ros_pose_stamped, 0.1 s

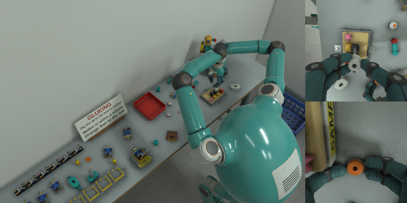R 495 -326 1, -1 -1 -100, -70 -71 2, 29, tips 0 -24 130, 12 22 131, -12 22 131. L 401 -180 134, 0 0 -100, 100 0 0, 12, tips 0 15 145, 12 -14 146, -12 -15 146. Base. Camera -266 797 1475, 47 -38 -80, -65 -76 -3
right_pose: {position: {x: 0.4955, y: -0.3263, z: 0.0005}, orientation: {x: 0.924, y: -0.381, z: -0.005, w: 0.007}}
right_gripper: {position: 0.0291}
right_thumb: {thumb_x: 0.0000, thumb_y: -0.0238, thumb_z: 0.1299}
right_index: {index_x: 0.0115, index_y: 0.0224, index_z: 0.1310}
right_middle: {middle_x: -0.0115, middle_y: 0.0223, middle_z: 0.1309}
left_pose: {position: {x: 0.4007, y: -0.1799, z: 0.1342}, orientation: {x: -0.706, y: -0.708, z: 0.000, w: 0.001}}
left_gripper: {position: 0.0121}
left_thumb: {thumb_x: 0.0000, thumb_y: 0.0145, thumb_z: 0.1453}
left_index: {index_x: 0.0115, index_y: -0.0144, index_z: 0.1459}
left_middle: {middle_x: -0.0115, middle_y: -0.0150, middle_z: 0.1460}
base: {forward: 0.0000, left: 0.0000, turn_left: 0.000}

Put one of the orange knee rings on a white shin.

right_pose: {position: {x: 0.4947, y: -0.3256, z: 0.0005}, orientation: {x: 0.924, y: -0.381, z: -0.005, w: 0.007}}
right_gripper: {position: 0.0231}
right_thumb: {thumb_x: 0.0000, thumb_y: -0.0178, thumb_z: 0.1299}
right_index: {index_x: 0.0115, index_y: 0.0174, index_z: 0.1310}
right_middle: {middle_x: -0.0115, middle_y: 0.0173, middle_z: 0.1309}
left_pose: {position: {x: 0.4007, y: -0.1799, z: 0.1222}, orientation: {x: -0.706, y: -0.708, z: 0.000, w: 0.001}}
left_gripper: {position: 0.0000}
left_thumb: {thumb_x: 0.0000, thumb_y: 0.0055, thumb_z: 0.1421}
left_index: {index_x: 0.0115, index_y: -0.0079, index_z: 0.1434}
left_middle: {middle_x: -0.0115, middle_y: -0.0082, middle_z: 0.1434}
base: {forward: 0.0000, left: 0.0001, turn_left: 0.000}
